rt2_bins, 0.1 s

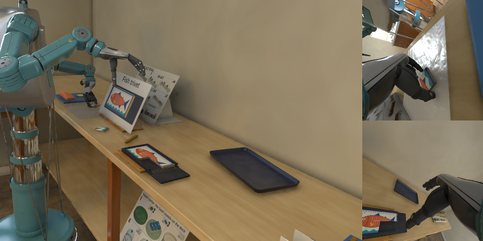R 411 -479 333, 36 -22 -91, 89 -21 40, 96, tips 15 -12 123, 21 106 124, 4 106 125. L 369 337 14, 37 -21 -91, 52 85 1, 45, tips 15 -6 124, 15 -88 126, 7 -44 74. Base. Camera 135 -1745 572, 35 89 -29, 93 -35 7

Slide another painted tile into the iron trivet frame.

0 128 128 128 128 128 128 0 128 128 128 128 128 128 128 128 128 128 128 128 128 128 128 136 128 127 128 128 128 128 128 128 128 128 128 128
